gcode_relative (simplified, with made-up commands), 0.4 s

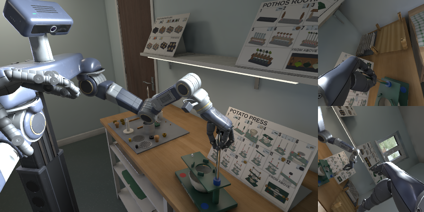R 320 -361 539, 67 23 -71, 36 73 58, 96, tips 15 -12 123, 21 106 124, 4 106 125, -13 107 122, -28 104 102. L 641 -12 281, -1 1 -100, -97 25 1, 1, tips 16 -38 124, 23 -48 124, 5 -61 125, -10 -42 58, -22 -41 52. Base. Camera 569 -629 675, -19 91 -37, 98 18 -6

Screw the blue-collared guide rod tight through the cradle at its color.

T1 G91 G1 X0.1 Y-0.4 Z-0.1
T2 G91 G1 X1.9 Y-0.9 Z1.0 A-0.2 B-0.3 C48.7 S0.0
T2 M100 (thumb) 3.3 -20.0 -8.3
T2 M100 (index) -2.6 7.6 -3.8
T2 M100 (middle) -0.2 8.8 -4.2
T2 M100 (ring) 0.1 0.1 -4.2
T2 M100 (little) -0.3 -0.9 -3.9
